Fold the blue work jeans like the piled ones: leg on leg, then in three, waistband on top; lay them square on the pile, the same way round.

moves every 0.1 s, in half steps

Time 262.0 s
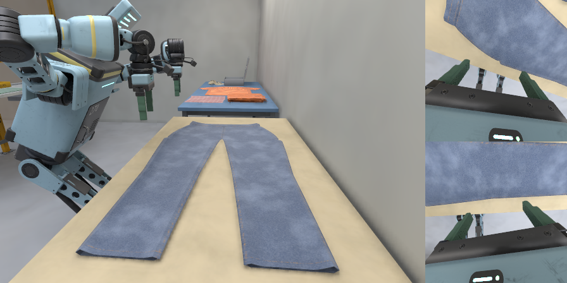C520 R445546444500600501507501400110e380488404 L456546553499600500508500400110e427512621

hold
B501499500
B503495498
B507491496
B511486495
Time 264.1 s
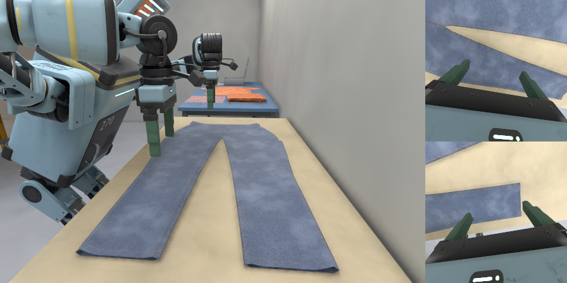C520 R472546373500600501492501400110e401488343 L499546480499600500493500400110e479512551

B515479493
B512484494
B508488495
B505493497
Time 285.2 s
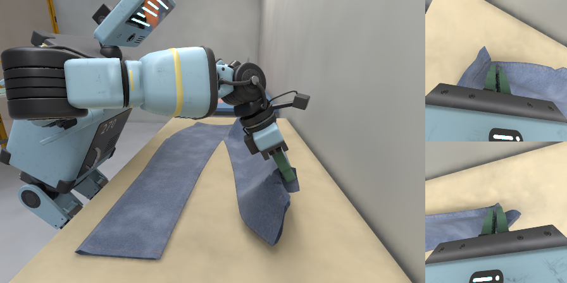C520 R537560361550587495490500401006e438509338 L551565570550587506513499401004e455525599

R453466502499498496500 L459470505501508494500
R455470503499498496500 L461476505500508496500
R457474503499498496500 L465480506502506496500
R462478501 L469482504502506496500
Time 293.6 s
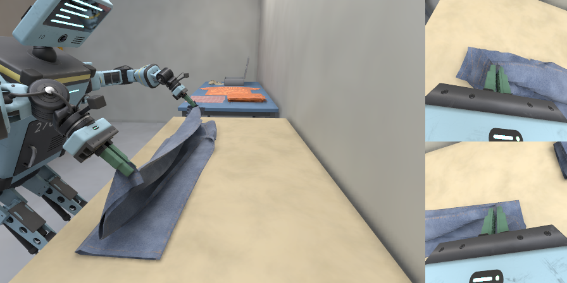C520 R453562369571570494491500400006e351518331 L473566578571570493491499400004e369528617

R466536502500500482500 L477532503498514480500
R465538504500500484500 L477534503498514484500
R468538502500500486500 L480532502498514486500
R469540502499500488500 L480532502499512488500
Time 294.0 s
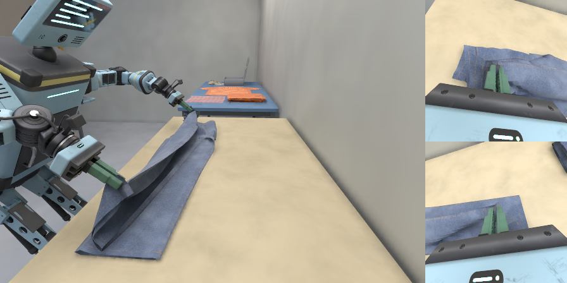C520 R445570370579561493491501400006e342525329 L469573578578561485482500402004e359529620

R471540502499500490500 L480532502499510490500
R473536503499500492500 L482530502497510492500
R476534501499500492500 L486528502497510492500
R478532501499500492500 L486526502499510494500
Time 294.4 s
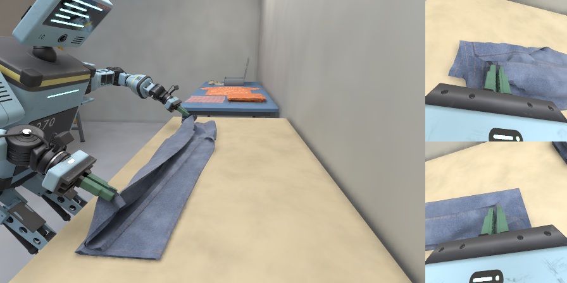C520 R440578371583556493491500400006e336529328 L465580578580556479474500403004e354529620

R482528500499500494500 L488522502499508494500
R486524500500500496500 L490518503499506496500
R494514501 L496510501
R498506500500500498500
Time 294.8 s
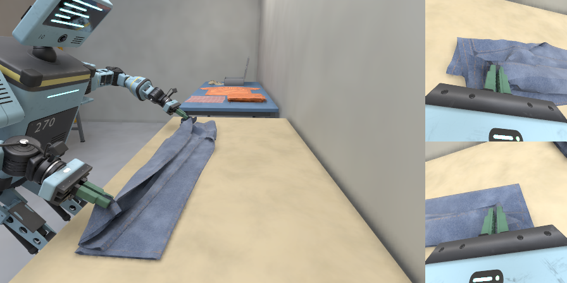C520 R437582371584553493491500400006e334531328 L464583579581553475471500404004e352529620

L500502498
hold
L500500500500500498500
hold
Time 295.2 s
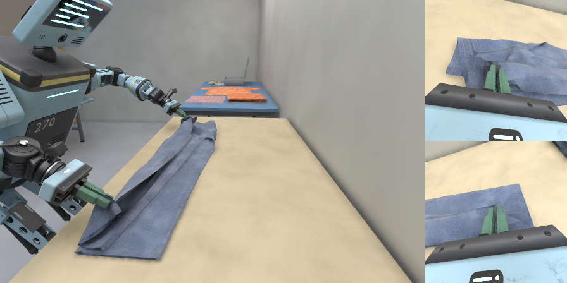C520 R437582371585553493491501400006e334531328 L464583579581553475471500404004e352529620

hold
hold
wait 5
R504484500498500498500 L504488499500500498500
R508466499499500496500 L512474499499500496500
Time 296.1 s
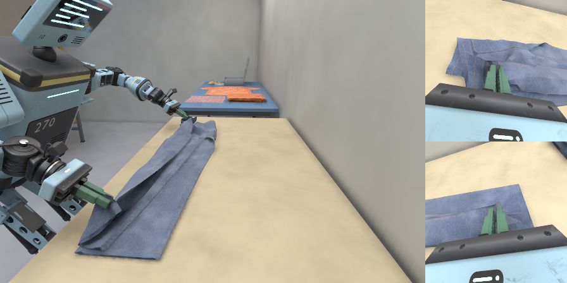C520 R438581371585552493492500400006e334531328 L464582579582552475471500404004e352529620

R512456498499500494500 L518464500499498494500
R517454496499500492500 L520462498499498492500
R523448497499500490500 L525458497497496490500
R527446495499500490500 L528456499497496490500
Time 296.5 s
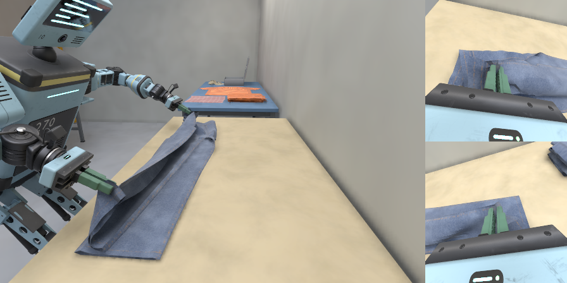C520 R441571370588547493492500400006e334530328 L468574578585547476473500404004e354529620

R531448496498502488500 L534456500497496490500
R537450495498502488500 L536458498498496488500
R541454495499500488500 L540460499498496488500
R543460495499500488500 L543462497498496488500
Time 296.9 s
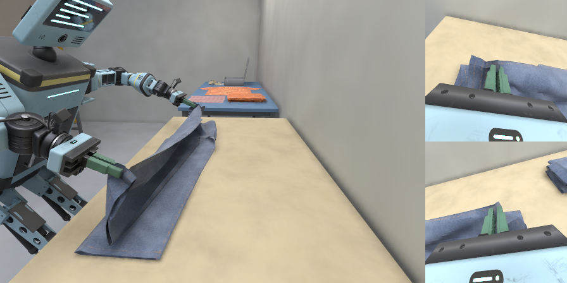C520 R449560369591540492491500400006e338527328 L476565578589540478475500403004e358529620

R547470494499500488500 L545466497498496488500
R551476492498500488500 L549472498498496488500
R555480493498500488500e542492505 L551474498498496488500e521506495
R559484493499500490500 L553478498497494490500e544502489
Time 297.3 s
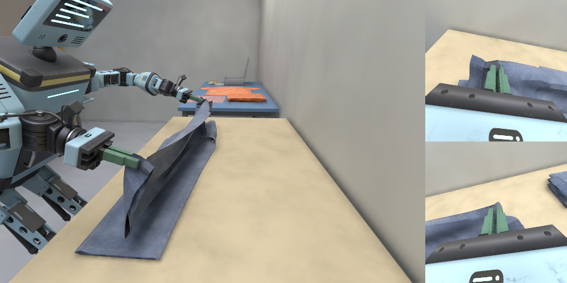C520 R460554368595531492491499400006e346524329 L487559577593531479478500402004e366531618

R564488492499502490500 L555480499499494490500e548500486
R566488490499502490500 L557478497499494490500
R568492490499500490500 L555486497499494492500
R568490490499500490500 L555486497499494490500
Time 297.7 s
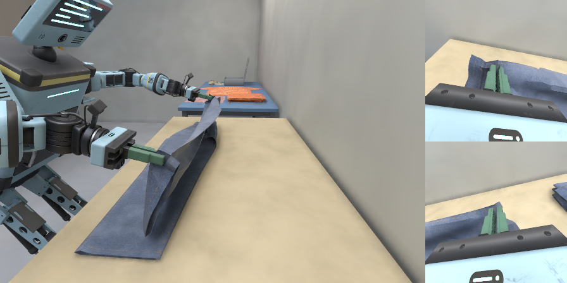C520 R474552366597524491491500400006e358522332 L499555576595525482482500402004e376531615

R564496492499500492500 L551490498499496492500e541524481
R560496491499500492500 L547494498499496492500e537528480
R554498491 L542496499499496494500e535526480
R545498492501502494500 L536496500499496494500e529528481
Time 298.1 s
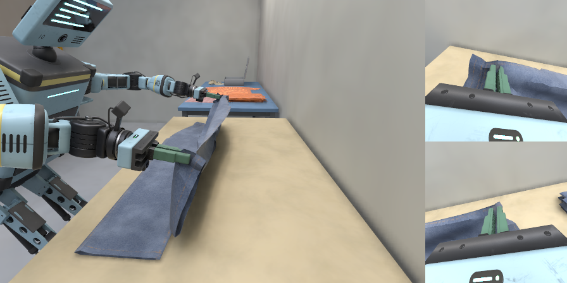C520 R486551365598519492492499400006e368521336 L508554575597520484484500401004e385536610

R527502495500502496500 L520498500
hold
hold
hold
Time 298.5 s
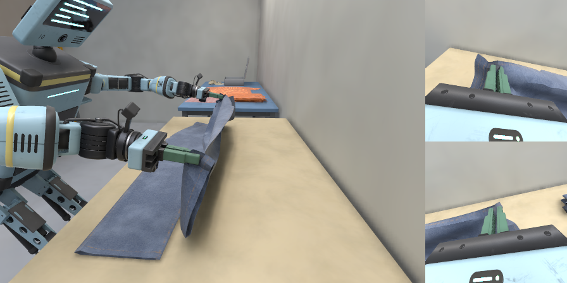C520 R491551365598517491491500400006e371522337 L512553575597518485485500401004e387538609

R499500496 L500500502
hold
hold
hold
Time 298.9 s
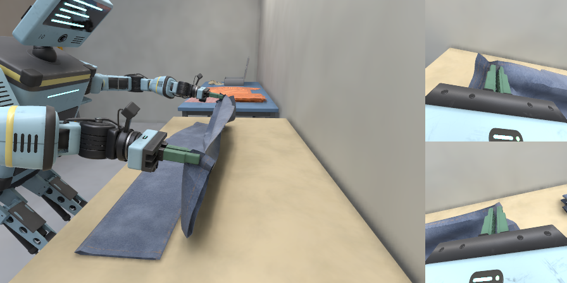C520 R491551365598517491491500400006e371522337 L512553575597518485485500401004e387538609

hold
hold
hold
hold
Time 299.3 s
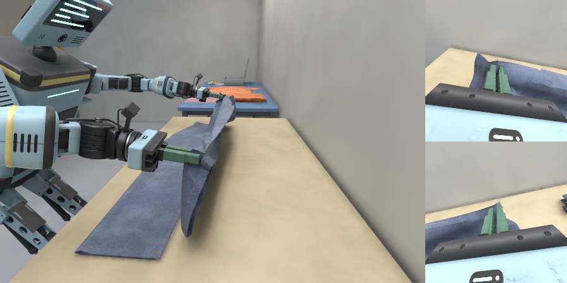C520 R491551365598517491491500400006e371522337 L512553575597518485485500401004e387539609

hold
hold
hold
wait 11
R490506497 L486502502
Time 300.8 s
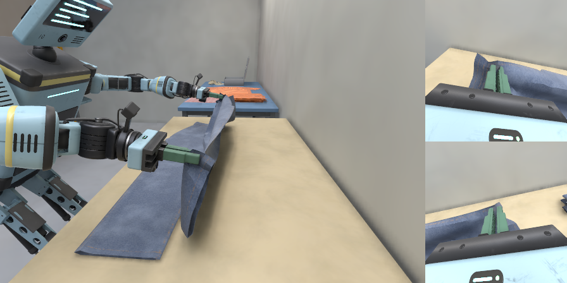C520 R491551364598517491491500400006e371522337 L512553575597518485485500401004e387539609

R484512498 L473504505500500498500
R478518501500500498500 L463508505
R474520501 L459512505498502498500
R470522500498502498500 L455514504498502498500
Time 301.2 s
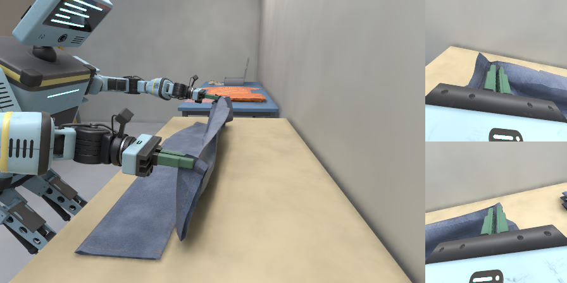C520 R487554365598517492492500400006e368524336 L505555576597517485484500401004e381543611

R468524500498502498500e483506494 L453516504
R468526502 L453518506500502496500
R468526502500500498500e481504494 L455520506
R466530500 L455522506500502498500
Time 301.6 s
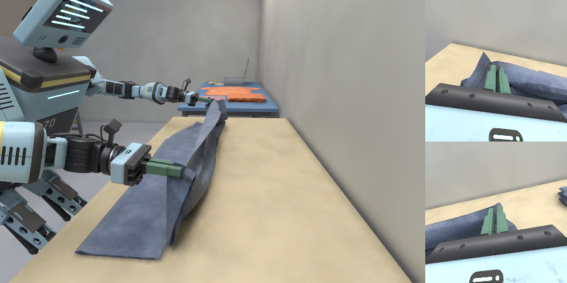C520 R481559366598515491491499400006e364525334 L497559576597515483483500402004e371551614

R464532502e481508494 L455524504
R462534501e483504494 L457526507500502500500
R462534501e483502494 L457530507500504500500
R462534501500502502500e483506494 L461534503502504502500
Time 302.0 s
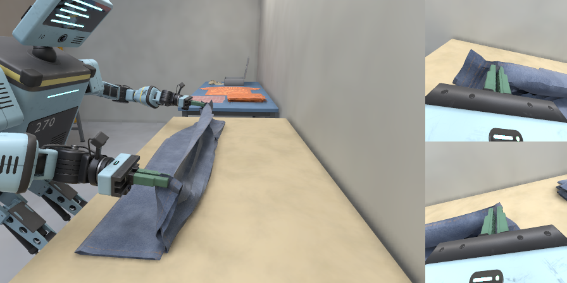C520 R473566367599515492492499400006e361526333 L487565577597515481480500402004e361556614

R462532499e483504494 L463534503e462526497
R466532500500500504500 L468532502502502502500e465530494
R468530500 L471534502500504502500e469528492
R470528498 L476528501e475522493
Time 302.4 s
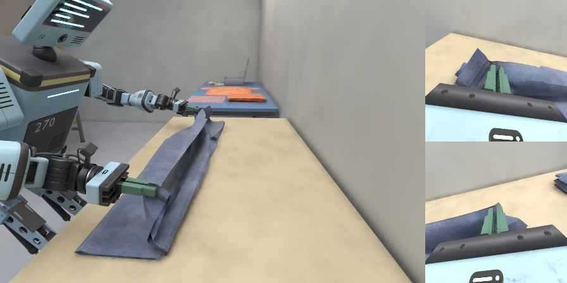C520 R465572368598517492492499400006e357527331 L480572578596517478478500402004e354561614

R474524497502502502500e492500497 L480526502500502500500e479520493
R484514498 L488516501e486512496
Le496504498
hold
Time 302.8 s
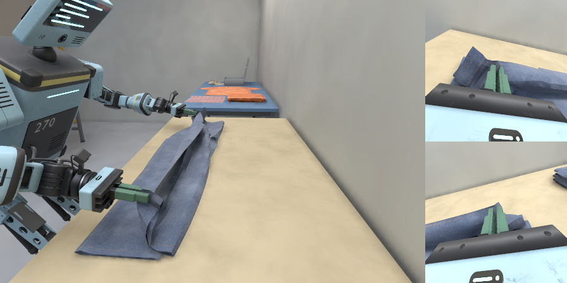C520 R462576368598518492491500400006e356527331 L477576578596517477477500403004e351563613

hold
hold
hold
hold
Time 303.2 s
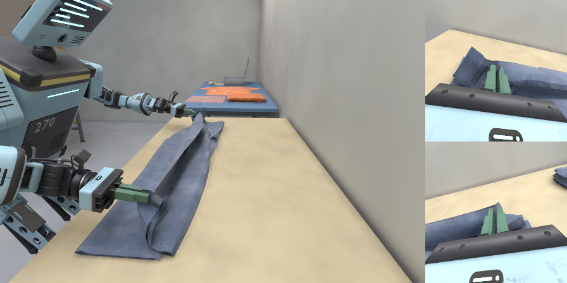C520 R462576368598518492491500400006e356527331 L477576578596517477477500403004e351563613

hold
hold
hold
hold
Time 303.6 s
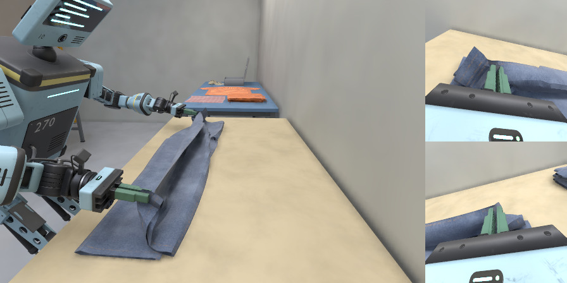C520 R462576368598518492491500400006e356527331 L477576578596517477477500403004e351563613

hold
hold
hold
hold
R488502497 L492500499502500502500
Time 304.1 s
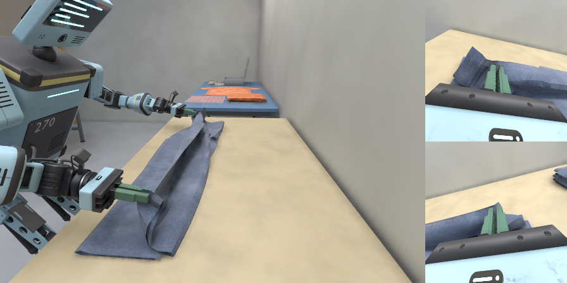C520 R462576368598518492491500400006e356527331 L477576578596517477477500403004e351563613

R476504499500502504500 L484502500501500504500e486498502
R466504500 L476504501e478504499
R460504501500500502527 L472504501500500500529e472508497
R455504503 L469502502e468506498
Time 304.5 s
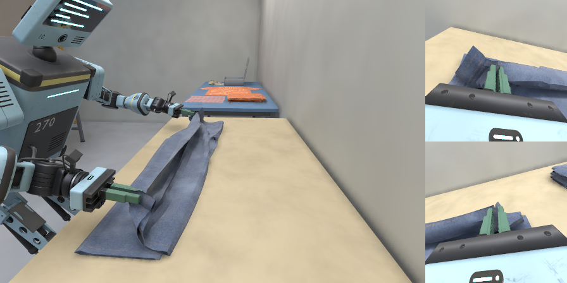C520 R456576368598519491491500400017e351528330 L473577579596519478477500403011e346563613

R453502504500500500538 L466498500500500500540
R453498504500500504500 L460496501500500500530
R453496502499500508521 L455492503500500502527
R454492498500500516500 L453486506503500508500
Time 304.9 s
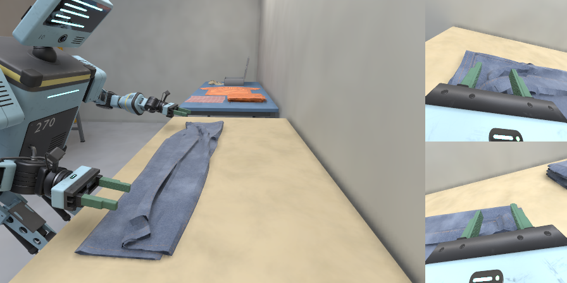C520 R445576369597522491491499400066e340530328 L464576579595520478477500403066e338562613

R454484494501502524500 L455478506504500515500
R462472495503500527500 L459468503504500519500e473434519
R470466494502500529500 L463462503505500523500e482434516
R479462491502500529500 L469458502507500525500
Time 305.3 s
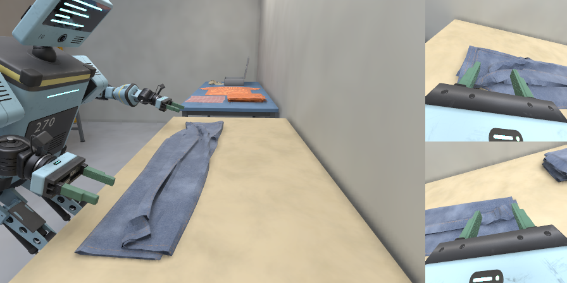C520 R437571368591540491490500400066e326533329 L455570580592533479478500403066e331549617

R485460492502500531500 L476456501505500525500
R489460491502498532500 L484458500505500525500
R495464489502498534500 L492462499505500525500
R499476494501500524500 L496474498504502519500
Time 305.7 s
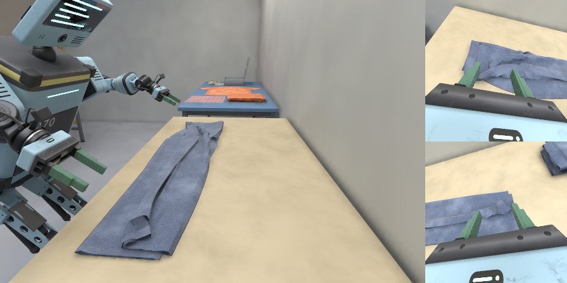C520 R435562365579560493491500400066e326532329 L451561580584550481477500403066e333541619

R500490500501500512500
L500498500
hold
hold
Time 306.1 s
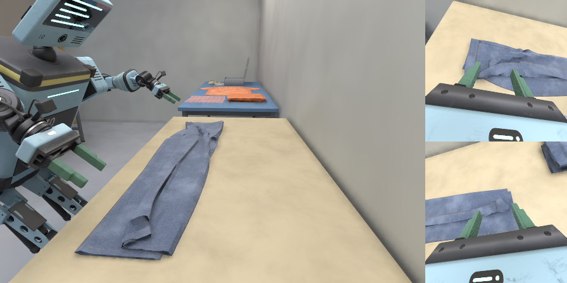C520 R435561365576565493491499400066e328530328 L451560580582553480477500403066e334540619

B505500500
B518498500
B534497500
B546496501
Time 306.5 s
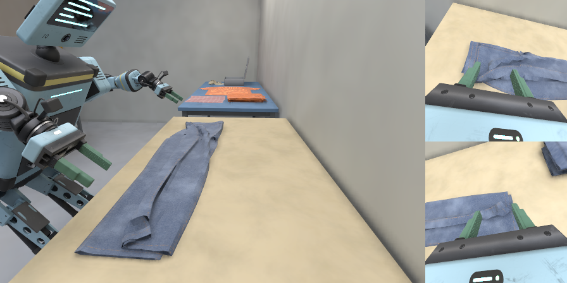C520 R441560364576564493491499400066e335530327 L457559579583553480477500403066e341540618

B550496501
B544496500
L496498501 B530497500
hold
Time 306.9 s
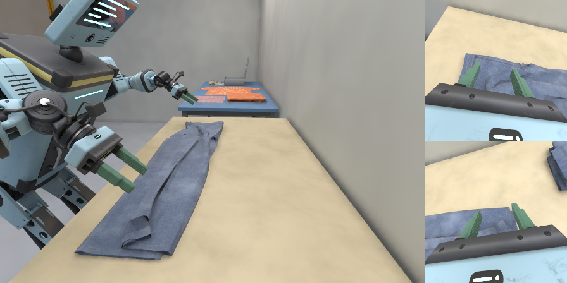C520 R461561361576565493491499400066e354530324 L477560576582553480477500403066e359540615

hold
hold
hold
hold
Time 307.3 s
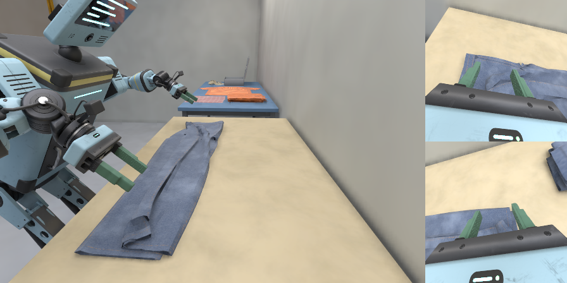C520 R460561361576564493491499400066e354530324 L475559576583553480477500403066e359540615

hold
hold
hold
hold
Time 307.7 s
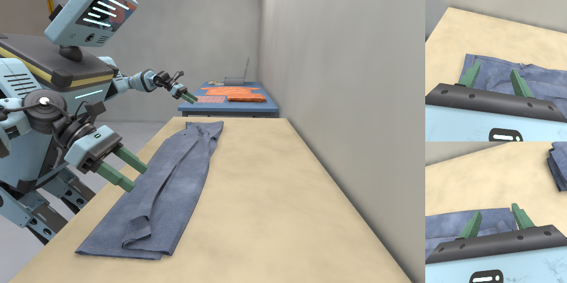C520 R460561361576564493491499400066e354530324 L476559576582553480477500403066e359540615

hold
R501500510501500506503 L502500484501500506503
R501502522500500514508 L502500468502500514508
R504502531500500518500 L505502458504500519500
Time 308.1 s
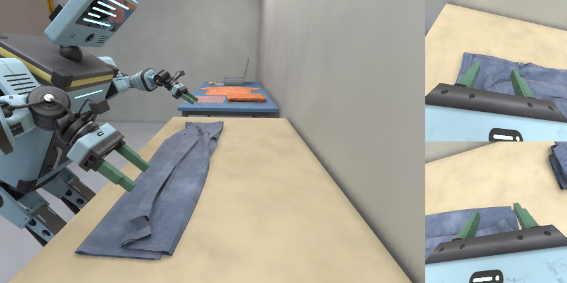C520 R460561363573568493491499400074e357528324 L476559572580557481477500403066e362538615

R504504535502500520506 L506504454505498521515
R503506537501500522500 L504506448505498523500
R503508539503500525507 L505506444505500527521
R505510541503500527500 L507510440506500529500
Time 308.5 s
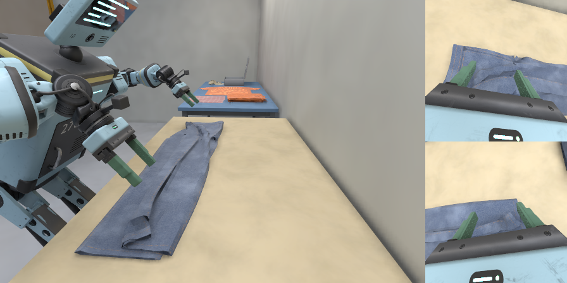C520 R461562371561579494491500400087e370521325 L477561562569571484478500402087e377531616

R505512541502500529508 L508512438506500529508
R505516541502500529500 L506514438506500531500
R505518541502500529507 L506516438506498531507
R505520539502500531500 L506518438506498531500
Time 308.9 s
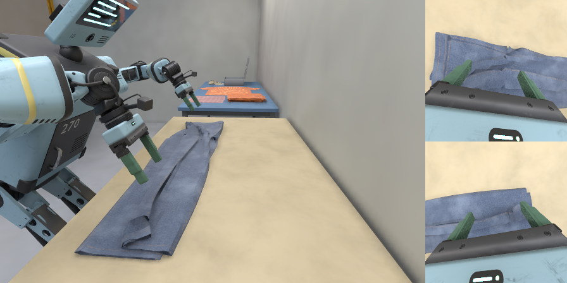C520 R463565380543590496491500400102e384513329 L478564548551585489479500402102e397521611

R505520537502500532508e567480530 L506520438508500533508e594460455
R505520537502500531500 L505520440508500533500e591470449
R503522537502500531500 L505520442506500533500
R504522533502500529500 L507522446504500531500
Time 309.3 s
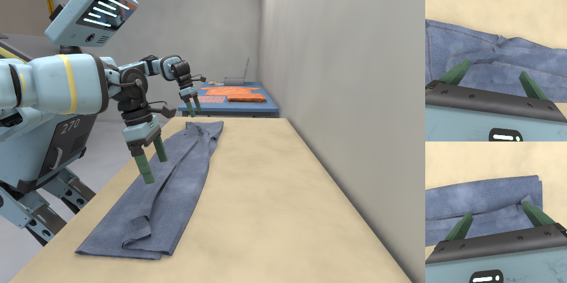C520 R464569388524597498491500400110e398509336 L479568537532595494479500402110e416513601

R504526531503500527500 L506528448504500529500
R504528529503500527500 L508532451505500525500
R505532527503500525500 L508534453505500525500
R503534523501500522500 L507536459505500525500
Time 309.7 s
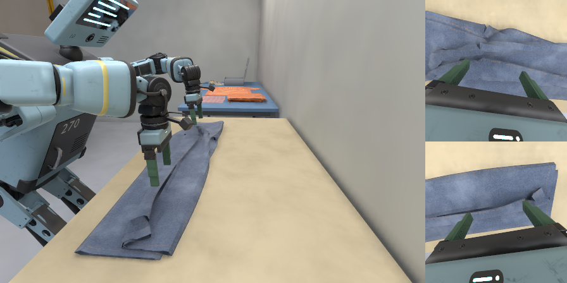C520 R465576395501600500491500400110e409508343 L481575525509600498479500402110e430511588

R503534521501500522500 L509536461505500523500
R504532519502500520500 L508536467505500521500
R502530514502500518500 L508534471504500519500e536522456
R502528512502500516500 L507530475502500514500
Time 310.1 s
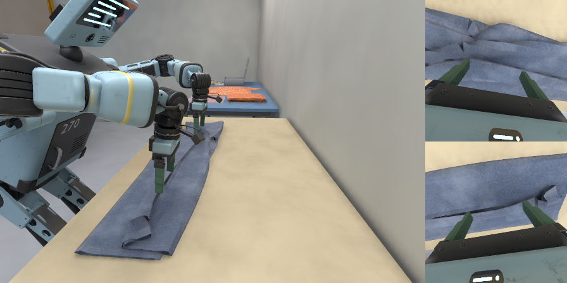C520 R465583399485599501491500400110e417511349 L482583517492600502480500402110e440513577

R502524512502500512500 L505524478502500512500
R501514506501500508500 L503514488501500508500
R500504502e504508502
Re500508498 L500500500
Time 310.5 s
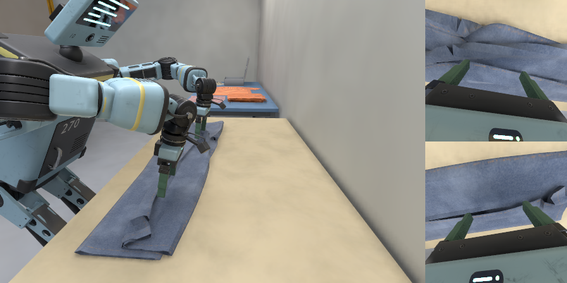C520 R466586400479598502491500400110e420513352 L483586514486599503480500402110e443516572

hold
hold
hold
hold
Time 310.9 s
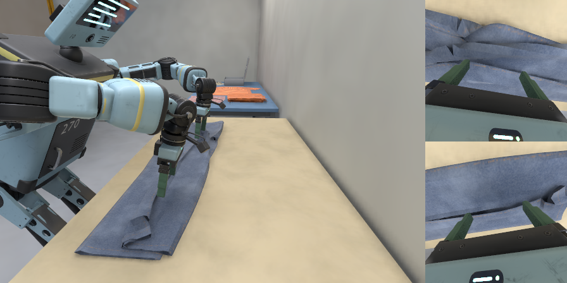C520 R466586400479598502491500400110e420514352 L483586514486599502480500402110e443516572

R501508494 L500508500
R501516488 L500518500
R500522484 L502522500
R500524484 L502522500
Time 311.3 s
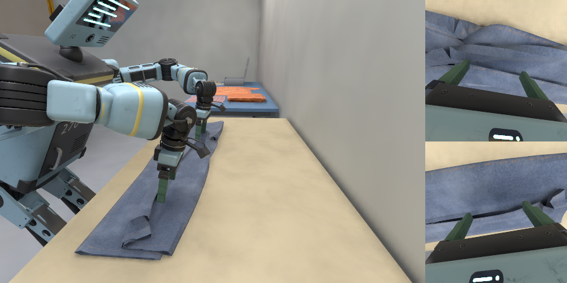C520 R466590398479598502491500400110e420515351 L483589514486599503480500402110e443517572

R500524486 L500524500
R498522488 L500524500502502500500
R498522488500500498500 L502522500
R496522487 L500522500
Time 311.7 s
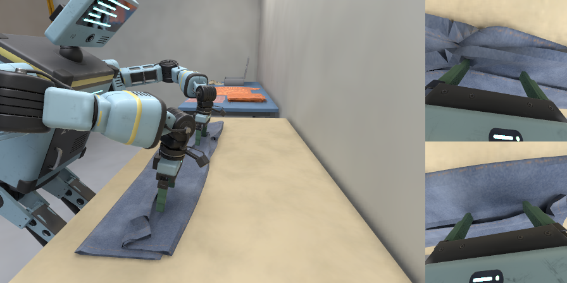C520 R465595395479598502491500400110e419517350 L484594514486599504479501402110e444519571

R493520491 L498520500
R491516495 L494516501
R486510496 L488512501
R480506498 L480508502500498500500
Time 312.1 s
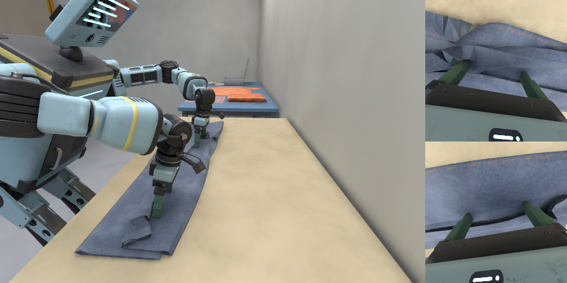C520 R463598394480598502491500400110e417518348 L482597514486599504479501402110e444520571

R476502499 L473506503498496500500
R476500499 L469504502498496500500
R476500501 L469502502
R474500501 L467502504500496502500e490506519
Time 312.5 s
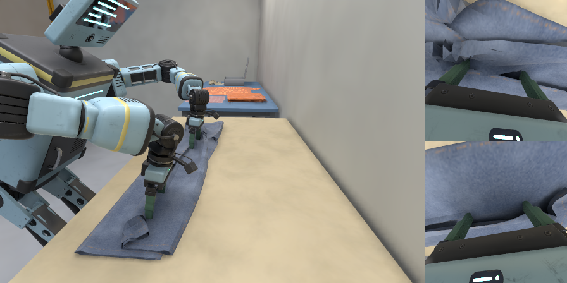C520 R457598394480598502491500400110e415518345 L476598515487599503481501402110e442519574

R474500501 L465500504
R473500503 L465500504500498500500
R473500503 L468500502500498500500
R473500503 L468502502
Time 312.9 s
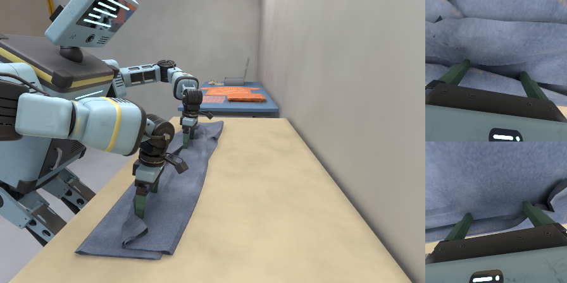C520 R452598394480598502491500400110e412517343 L468598516486599503483501402110e440519578

R477500503 L469502502500498500500
R481500504 L473500503
R488500502 L484500500500498502500
Re497506496
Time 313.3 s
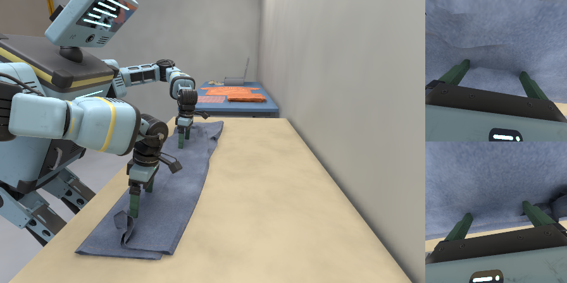C520 R448598395480598502491500400110e410517342 L464598516486599503484501401110e438519581

L500500500
hold
hold
hold
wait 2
